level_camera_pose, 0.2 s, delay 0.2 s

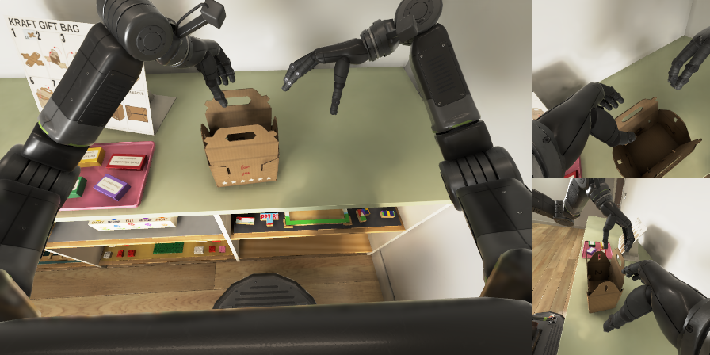R 98 345 420, -36 87 -34, -88 -20 42, 96, tips 15 -12 123, 21 106 124, 4 106 125, -13 107 122, -27 101 104. L -90 337 438, 32 95 -2, -8 0 -100, 62, tips 15 -7 125, 21 -85 126, 3 -83 126, -13 -84 122, -29 -86 110. Base. Head -2 57. Camera 1389, 0 85 52, 100 0 0
R525586355464587466412480542096t500500500i500500500m500500500r500500500l500500500 L478584360532595498492500400062t500500500i500500500m500500500r500500500l500500500 B500500500 E500500

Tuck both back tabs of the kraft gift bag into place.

R526592354448578466427481566096l499503499 L461582353545589499496501400096t500519498i500479498m500477499r500481500l500482493
